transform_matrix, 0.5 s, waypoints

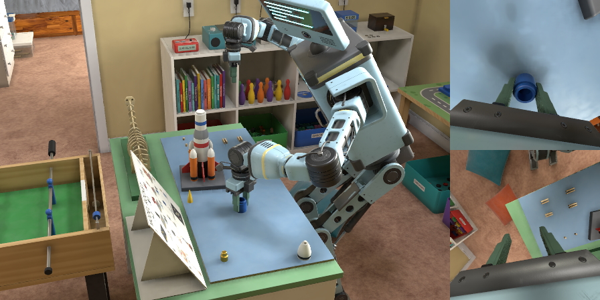R 417 -302 270, 0 0 -100, 0 100 0, 59. L 456 325 30, 0 0 -100, -73 -69 0, 41. Base. Camera 652 1841 1096, -8 -87 -48, -100 9 0
right matrix: -1.000 -0.004 0.003 0.417 -0.004 1.000 -0.004 -0.302 -0.003 -0.004 -1.000 0.270; gripper: 0.059
left matrix: 0.686 -0.728 -0.002 0.456 -0.728 -0.686 -0.003 0.325 0.001 0.003 -1.000 0.030; gripper: 0.041
base: 0.000 0.000 0.000

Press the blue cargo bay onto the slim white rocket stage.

right matrix: -1.000 -0.004 0.003 0.417 -0.004 1.000 -0.005 -0.302 -0.003 -0.005 -1.000 0.270
left matrix: 0.686 -0.728 0.001 0.475 -0.728 -0.686 -0.006 0.291 0.004 0.003 -1.000 0.113; gripper: 0.001
